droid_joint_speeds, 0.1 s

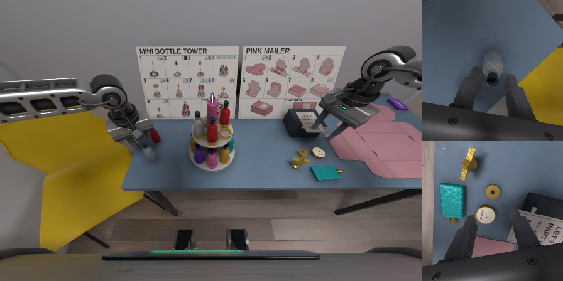R joints 113 69 -124 102 -84 77 -87, 418 -368 142, 0 0 -100, 89 45 0, 46. L joints 88 56 -102 113 -97 77 -96, 399 233 91, 0 0 -100, -45 89 0, 35. Torso joints 384. Base. Head 0 53. Camera 114 0 489, 61 0 -80, 0 -100 0

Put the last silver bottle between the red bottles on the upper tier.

[0.00, 0.00, 0.00, 0.00, 0.00, 0.00, 0.00, 0.59, -0.01, 0.00, -0.01, -0.01, 0.00, -0.01, 0.00, 0.90, 0.000, 0.000, 0.000, 0.00, 0.00, 0.00]
